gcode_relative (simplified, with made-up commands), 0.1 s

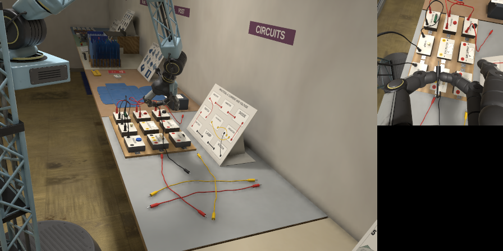R 551 -209 213, 16 51 -84, 95 -32 -1, 3, tips 0 -19 159, 30 95 176, 0 8 162, -30 95 176. Base. Camera -431 -1201 712, 72 58 -39, 65 -75 8

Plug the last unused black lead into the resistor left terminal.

G91 G1 X-0.2 Y1.5 Z-4.4 A-3.6 B1.2 C-0.2 S0.0
